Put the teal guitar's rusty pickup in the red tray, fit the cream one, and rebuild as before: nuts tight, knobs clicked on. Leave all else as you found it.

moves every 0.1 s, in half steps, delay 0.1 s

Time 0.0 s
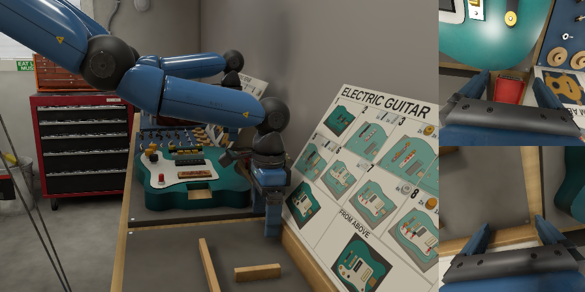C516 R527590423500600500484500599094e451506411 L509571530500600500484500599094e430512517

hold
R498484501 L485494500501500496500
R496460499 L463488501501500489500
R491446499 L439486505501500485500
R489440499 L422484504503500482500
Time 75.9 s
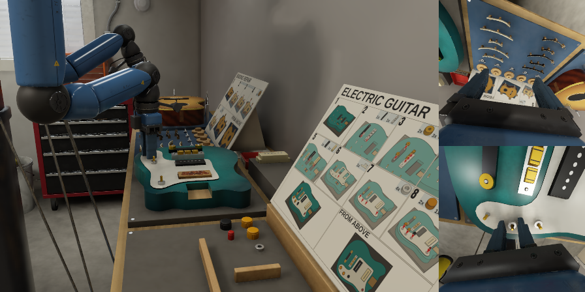C516 R450579500500600500546500411027e412526430 L438548578535593512466500594094e361524523

R498500501500618500500
R500500500499618498500
R500500500499618498500
R500500500500618500500
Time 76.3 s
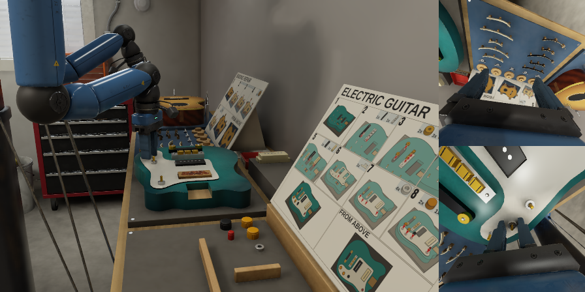C516 R450579500500600500459500409027e412526430 L438548578535593512466500594094e362524523

R500498500500618500500
R500498500500616500500
R500500500500616500500
R499500498500618500500
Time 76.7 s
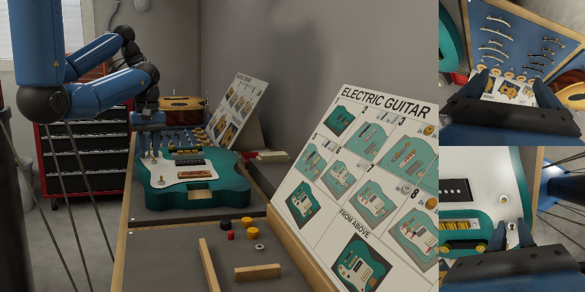C516 R450579500500600500403500475027e412526430 L438548578535593512466500594094e362523523

R500500500500618500500
R500500500500618500500
R500500500500618500500
R500500500500616500500
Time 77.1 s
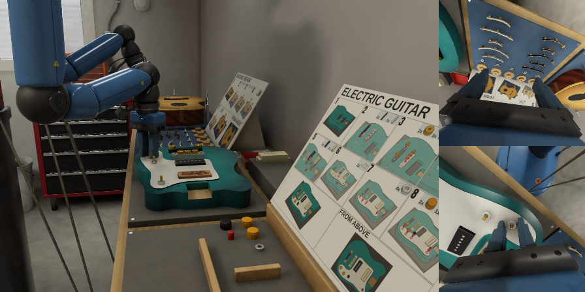C516 R450579500500600500420500560027e412526430 L438548578535593512466500594094e362524523

R500500500500618500500
R500500500500618500500
R500500500500616500500
R500498500500616500500
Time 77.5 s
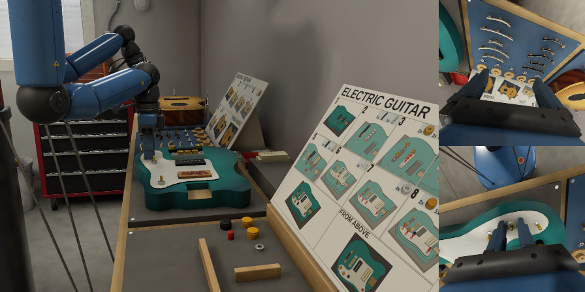C516 R450579500500600500497500600027e412526430 L438548578535593512466500594094e362524523

R500498500500618500500
R500500500500610500481
R500500500500568500500
hold
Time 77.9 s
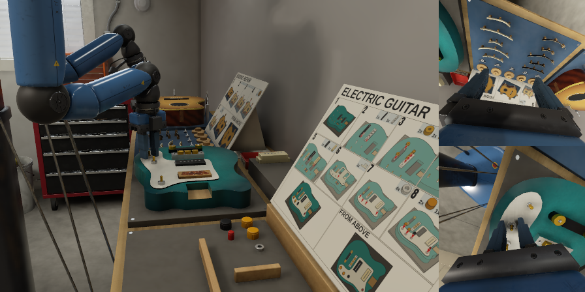C516 R450579500500600500575500566027e412526430 L438548578535593512466500594094e361523523

R500500500500504500500
hold
R500500500
R500500500501490497500
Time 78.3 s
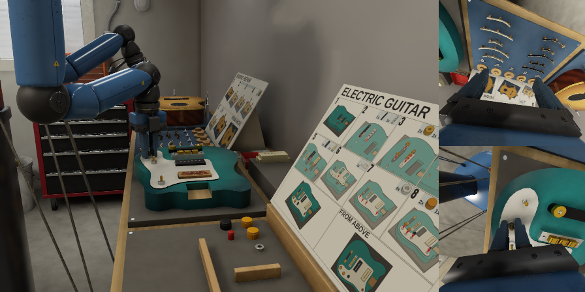C516 R450579500500600500581501558017e412526430 L438548578535593512466500594094e361523523

R500500500502450499500
R500500500500406500500
R500500500500386500500
R500500500500382500500
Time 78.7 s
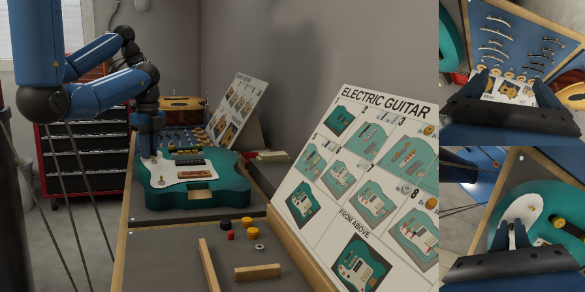C516 R450579500500600500554500584017e412526430 L438548578535593512466500594094e361523523

R500500500500382500500
R500500500500384500500
R500500500500384500500
R500500500500382500500
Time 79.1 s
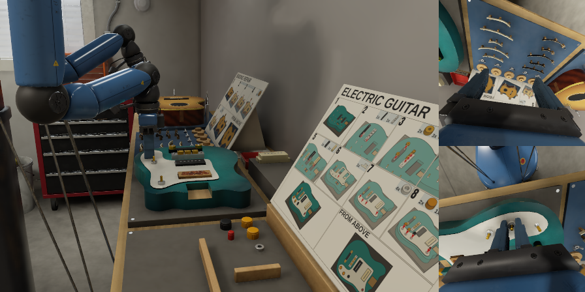C516 R450579500500600500469500595017e412526430 L438548578535593512466500594094e361523523

R500500500500382500500
R500500500500382500500
R500500500500382500500
R500500500500382500500
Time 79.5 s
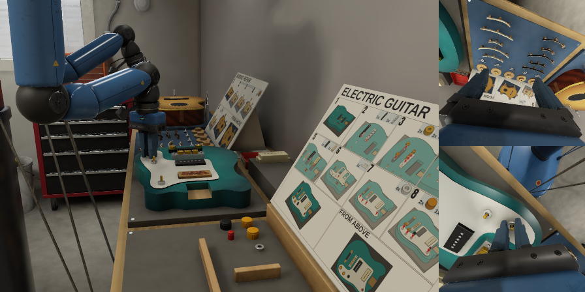C516 R450579500500600500406500534017e412526430 L438548578535593512466500594094e361523523

R500500500500382500500
R500500500500384500500
R500500500500384500500
R500500500500382500500
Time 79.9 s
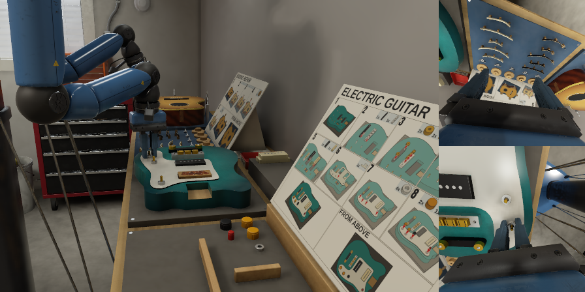C516 R450579500500600500414500448017e412526430 L438548578535593512466500594094e362523523

R500500500500382500500
R500500500500382500500
R500500500500382500500
R500500500500382500500
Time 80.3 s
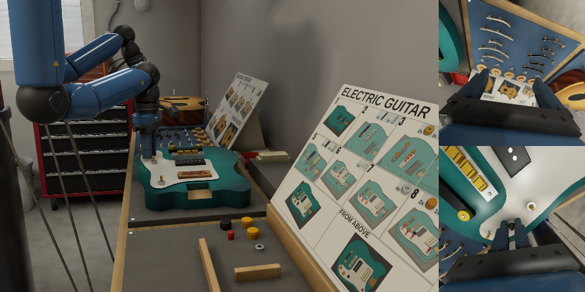C516 R450579500500600500487500401017e412526430 L438548578535593512466500594094e361523523

R500500500500382500500
R500500500500392500500
R500500500500432500500
R500500500500476500500
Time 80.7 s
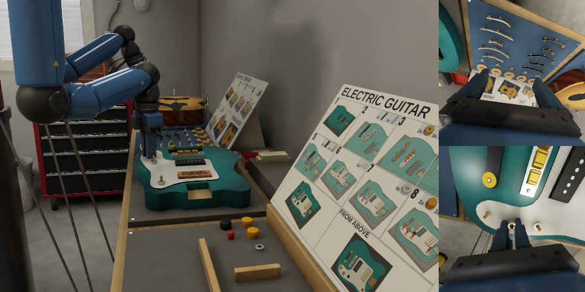C516 R450579500500600500568500426017e412526430 L438548578535593512466500594094e361523523

hold
hold
R500500500500500500510
hold
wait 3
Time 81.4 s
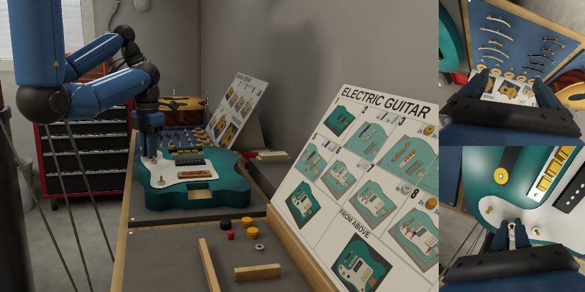C516 R450579500500600500575500434017e412526430 L438548578535593512466500594094e362524523

hold
R500500500500528500500
R500498500500574500500
R498498501500606500500
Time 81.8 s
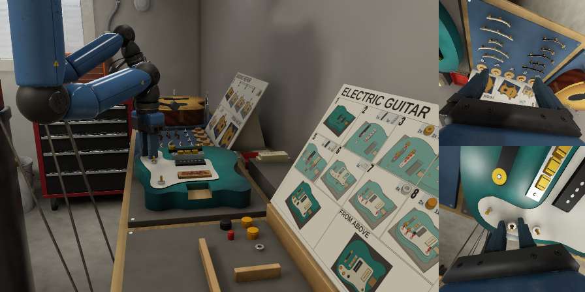C516 R450579500500600500569500428027e412526430 L438548578535593512466500594094e362524523

R498500501500616500500
R500500500500618500500
R500500500500618500500
R500500500500618500500
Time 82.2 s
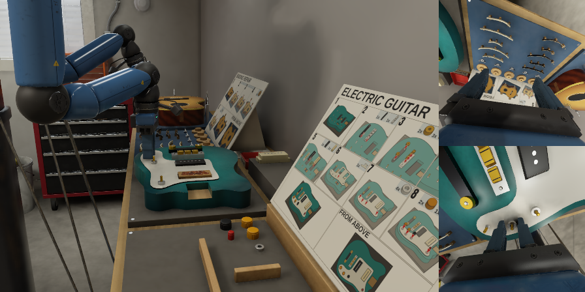C516 R450579500500600500492500400027e412526430 L438548578535593512466500594094e362524523

R500500500500618500500
R500500500500616500500
R500500500500616500500
R499500498500618500500
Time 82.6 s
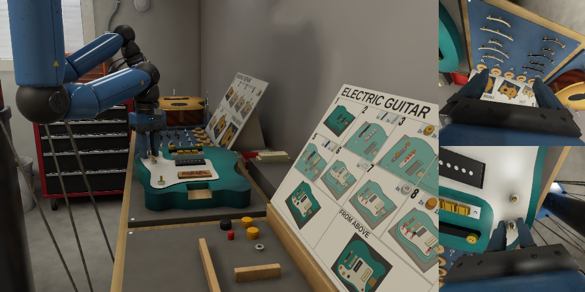C516 R450579500500600500417500444027e412526430 L438548578535593512466500594094e362524523

R499500498500618500500
R500498500500618500500
R500498500500618500500
R500500500500618500500
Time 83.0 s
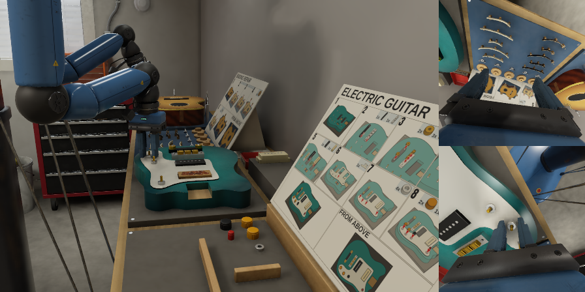C516 R450579500500600500405500530027e412526429 L438548578535593512466500594094e362524523

R500500500500616500500
R500500500500616500500
R500500500500618500500
R500500500500618500500
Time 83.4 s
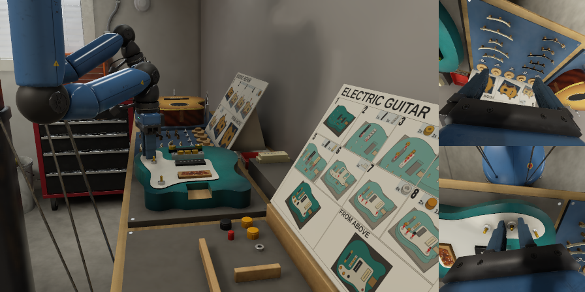C516 R450579500500600500464500593027e412526430 L438548578535593512466500594094e362523523

R500498500502618499500
R500498500502618499500
R500500500500616500500
R500500500500590500481
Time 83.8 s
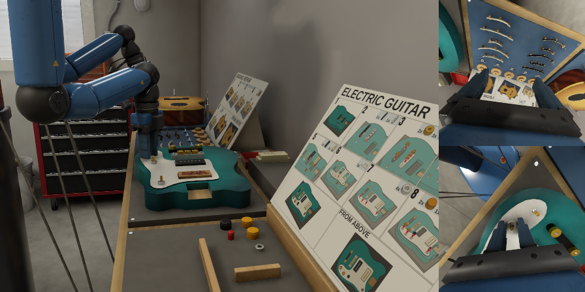C516 R450579500500600500551500586027e412526429 L438548578535593512466500594094e362523523

R500500500500544500500
hold
hold
hold
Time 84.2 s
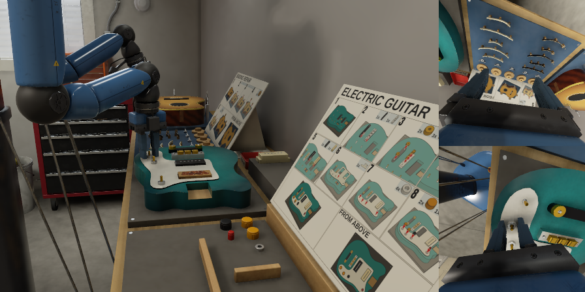C516 R450579500500600500581500558027e412526430 L438548578535593512466500594094e361524523

hold
hold
hold
hold
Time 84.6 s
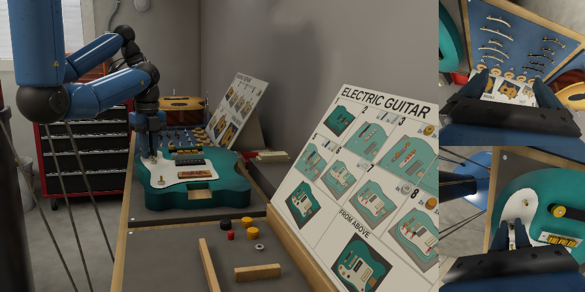C516 R450579500500600500581500558017e412526430 L438548578535593512466500594094e362524523

hold
R500500500500474500500
R500500500500426500500
R500500500500392500500
R500500500500384500500
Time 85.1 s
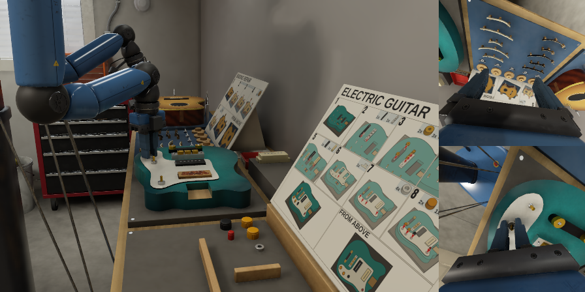C516 R450579500500600500555500584017e412526430 L438548578535593512466500594094e362523523

R500500500500382500500
R500500500500382500500
R500500500500382500500
R500500500500382500500
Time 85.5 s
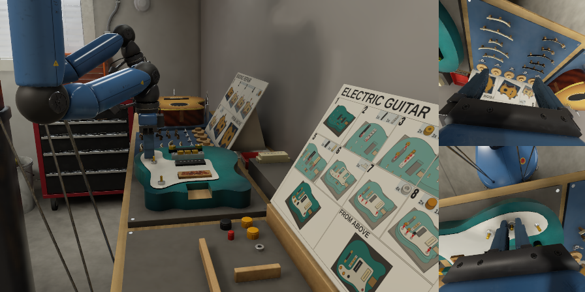C516 R450579500500600500468500595017e412526429 L438548578535593512466500594094e361523523

R500500500500382500500
R500500500500384500500
R500500500500384500500
R500500500500382500500
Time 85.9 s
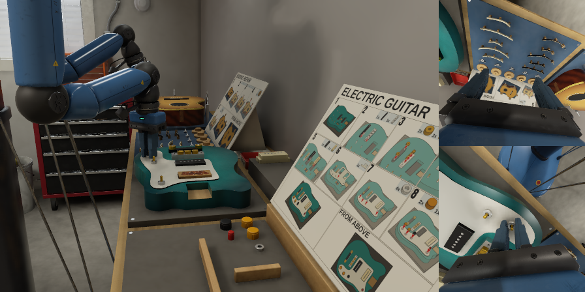C516 R450579500500600500406500535017e412526429 L438548578535593512466500594094e361523523

R500500500500382500500
R500500500500382500500
R500500500500382500500
R500500500500382500500
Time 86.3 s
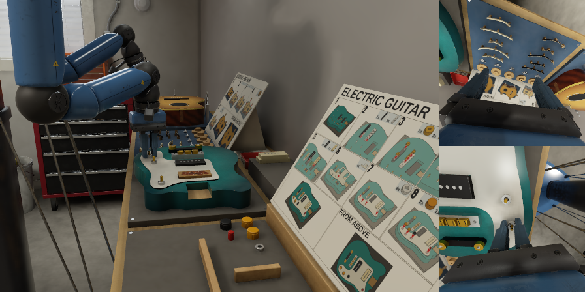C516 R450579500500600500415500448017e412526429 L438548578535593512466500594094e361524523

R500500500500382500500
R500500500500382500500
R500500500500382500500
R500500500500382500500
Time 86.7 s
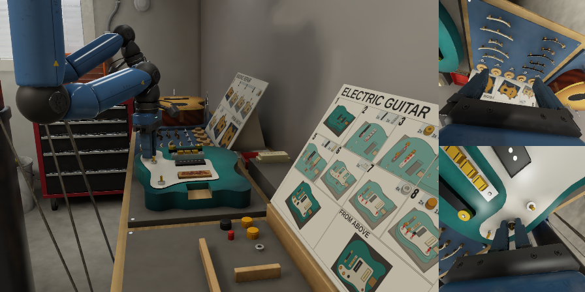C516 R450579500500600500488500401017e412526430 L438548578535593512466500594094e361523523

R500500500500384500500
R500500500500384500500
R500500500500408500500
R500500500500456500500
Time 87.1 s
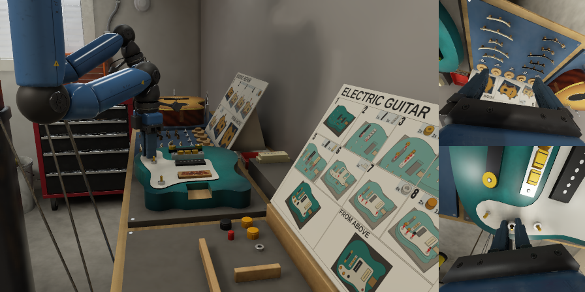C516 R450579500500600500567500426017e412526430 L438548578535593512466500594094e361523523

hold
hold
R500500500500500500510
hold
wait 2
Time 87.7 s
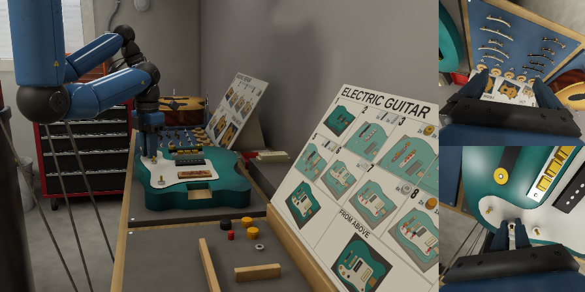C516 R450579500500600500575500434017e412526430 L438548578535593512466500594094e362524523

hold
hold
R500498500500508500500
R500498500500550500500
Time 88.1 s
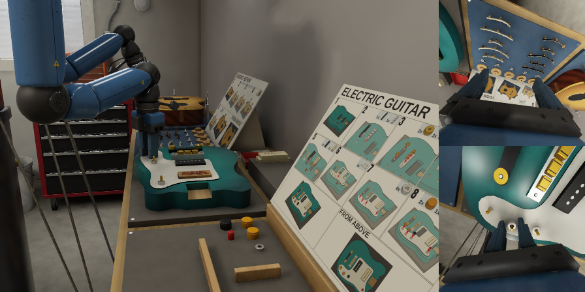C516 R450579500500600500575500433027e412526430 L438548578535593512466500594094e362524523

R500500500500594500500
R498500501500614500500
R498500501500618500500
R500500500500618500500
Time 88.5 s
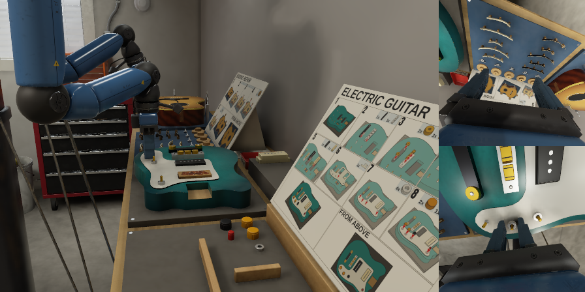C516 R450578500500600500514500401027e412526430 L438548578535593512466500594094e362524523

R500500500500616500500
R500500500500616500500
R500500500500618500500
R500498500500618500500
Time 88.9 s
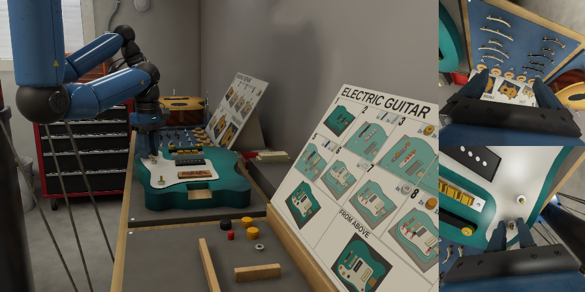C516 R450579500500600500432500427027e412526430 L438548578535593512466500594094e362524523

R500498500498618501500
R499500498498618501500
R500500500500618500500
R500500500500618500500
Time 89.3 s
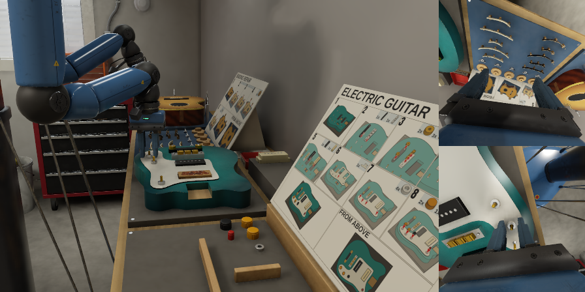C516 R450579500500600500400500509027e412526430 L438548578535593512466500594094e361523523

R500500500500616500500
R500500500500616500500
R500500500500618500500
R500500500500618500500
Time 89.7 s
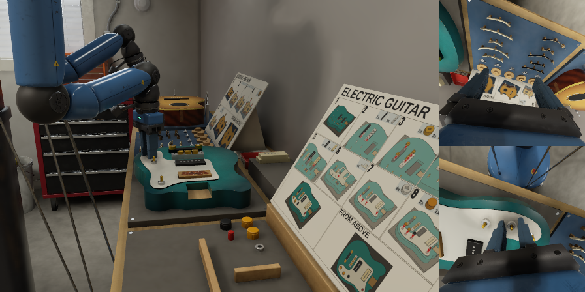C516 R450579500500600500444500583027e412526430 L438548578535593512466500594094e362524523

R500500500500618500500
R500498500500618500500
R500498500500618500500
R500500500500616500500
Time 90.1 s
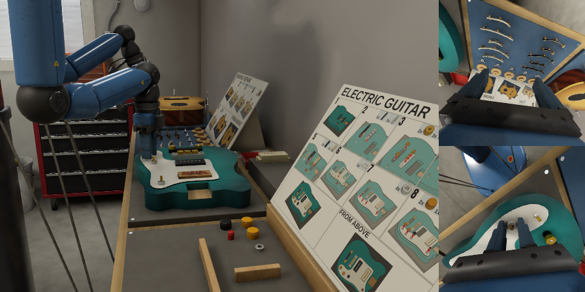C516 R450578500500600500531500595027e412526430 L438548578535593512466500594094e362524523

R500500500500608500481
R500500500500568500500
R500500500500524500500
hold
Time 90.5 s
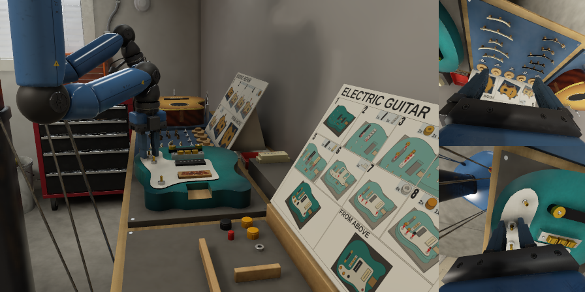C516 R450579500500600500581500558027e412526430 L438548578535593512466500594094e362523523

hold
hold
R500498500500492500500
R500498500500450500500
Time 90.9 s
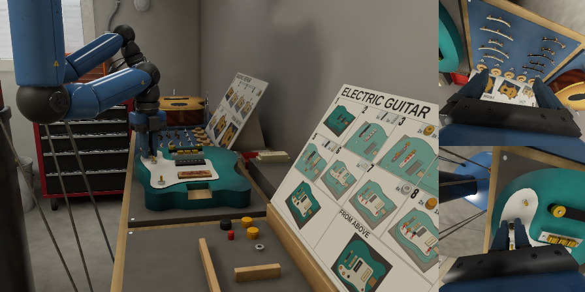C516 R450579500500600500581500559016e412526430 L438548578535593512466500594094e361524523

R500498500500404500500
R500498500500386500500
R500498500500384500500
R500498500500382500500
